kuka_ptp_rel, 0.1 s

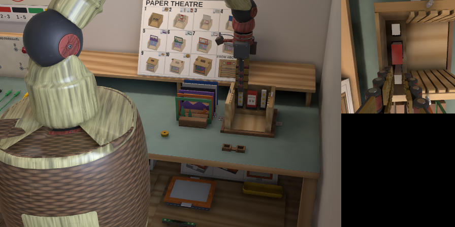R joints 44 50 26 61 0 42 60, 539 -498 921, 0 0 -100, -97 26 0, 17. Torso joints 399. Base. Camera -913 -274 1708, 85 2 -52, -1 -100 -5

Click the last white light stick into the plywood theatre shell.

PTP_REL {A1 -0.33, A2 -2.17, A3 -0.05, A4 1.32, A5 0.00, A6 0.89, A7 0.33}
